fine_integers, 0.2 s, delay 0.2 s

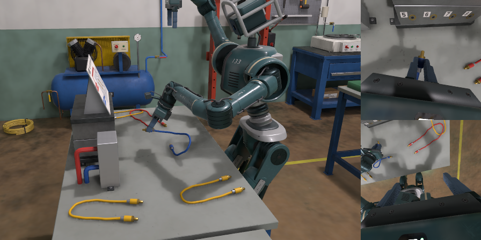R 347 -230 1368, 0 0 -100, 0 -100 0, 110. L 510 67 957, 49 -17 -85, -31 -95 1, 16. Base. Camera 688 1404 1517, -21 -91 -36, -97 23 1
34688,-23035,136809,31414,-21,23,11000,50967,6716,95739,29028,-4649,8155,1604,0,0,0

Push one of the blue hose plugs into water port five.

34696,-23054,136780,31421,-24,13,11000,58394,6782,92808,30147,-67,8522,828,-17,13,0
